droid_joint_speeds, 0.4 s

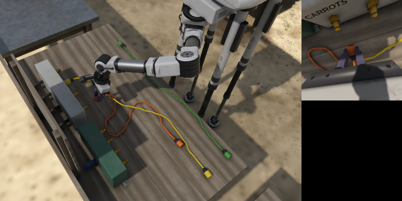R joints -47 108 103 106 86 64 -54, 778 -45 71, 23 -3 -97, -9 -100 1, 22. Torso joints 617. Base. Camera 1081 673 1133, -39 -43 -82, -79 60 6

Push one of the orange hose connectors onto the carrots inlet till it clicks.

[0.08, -0.05, 0.03, -0.27, -0.04, 0.03, 0.02, 1.00, 0.000, 0.000, 0.000, 0.000]
